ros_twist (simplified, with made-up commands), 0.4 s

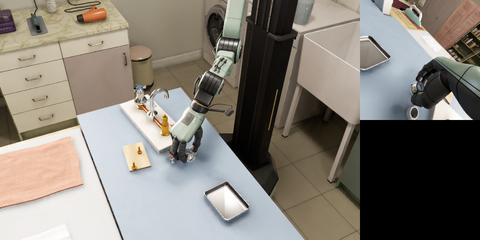R 572 433 62, 0 -1 -100, 96 26 -1, 42, tips 20 23 149, 31 84 150, 8 83 150, -13 52 68. Base. Camera 1003 1190 957, -36 -67 -65, -88 47 0

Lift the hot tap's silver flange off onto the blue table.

twist: {linear: {x: -0.003, y: 0.028, z: -0.089}, angular: {x: 0.00, y: 0.00, z: -0.12}}
gripper: {position: 0.027}
thumb: {thumb_x: 0.000, thumb_y: 0.000, thumb_z: 0.000}
index: {index_x: 0.000, index_y: 0.000, index_z: 0.000}
middle: {middle_x: 0.000, middle_y: 0.000, middle_z: 0.000}
ring: {ring_x: 0.000, ring_y: 0.000, ring_z: 0.000}
cmd_vel: {linear: {x: 0.000, y: 0.000}, angular: {z: 0.000}}
